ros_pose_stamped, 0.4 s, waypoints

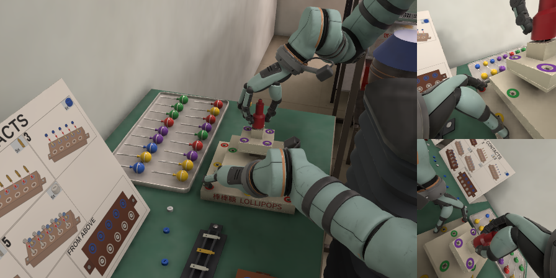R 356 -74 953, 0 1 -100, 99 13 0, 19, tips 12 24 104, 20 56 105, 5 55 105. L 397 4 833, -8 -54 -84, -98 20 -4, 81, tips 12 11 103, 20 -88 105, 5 -89 105. Base. Camera 403 713 1398, 6 -84 -54, -100 -8 2
right_pose: {position: {x: 0.3563, y: -0.0736, z: 0.9527}, orientation: {x: -0.660, y: -0.751, z: -0.002, w: 0.003}}
right_gripper: {position: 0.0189}
right_thumb: {thumb_x: 0.0117, thumb_y: 0.0239, thumb_z: 0.1038}
right_index: {index_x: 0.0197, index_y: 0.0560, index_z: 0.1048}
right_middle: {middle_x: 0.0050, middle_y: 0.0547, middle_z: 0.1048}
left_pose: {position: {x: 0.3975, y: 0.0043, z: 0.8333}, orientation: {x: 0.601, y: -0.747, z: 0.195, w: 0.208}}
left_gripper: {position: 0.0806}
left_thumb: {thumb_x: 0.0123, thumb_y: 0.0108, thumb_z: 0.1028}
left_index: {index_x: 0.0200, index_y: -0.0879, index_z: 0.1047}
left_middle: {middle_x: 0.0053, middle_y: -0.0892, middle_z: 0.1049}
base: {forward: 0.0000, left: 0.0000, turn_left: 0.000}

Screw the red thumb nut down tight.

right_pose: {position: {x: 0.3567, y: -0.0737, z: 0.9530}, orientation: {x: -0.313, y: -0.950, z: 0.000, w: 0.004}}
right_gripper: {position: 0.0261}
right_thumb: {thumb_x: 0.0117, thumb_y: 0.0200, thumb_z: 0.1038}
right_index: {index_x: 0.0196, index_y: 0.0602, index_z: 0.1047}
right_middle: {middle_x: 0.0049, middle_y: 0.0590, middle_z: 0.1048}
left_pose: {position: {x: 0.3976, y: 0.0057, z: 0.8304}, orientation: {x: 0.602, y: -0.746, z: 0.193, w: 0.207}}
left_thumb: {thumb_x: 0.0082, thumb_y: 0.0084, thumb_z: 0.1030}
left_index: {index_x: 0.0200, index_y: -0.0884, index_z: 0.1045}
left_middle: {middle_x: 0.0021, middle_y: -0.0913, middle_z: 0.1046}
base: {forward: -0.0002, left: 0.0000, turn_left: 0.000}
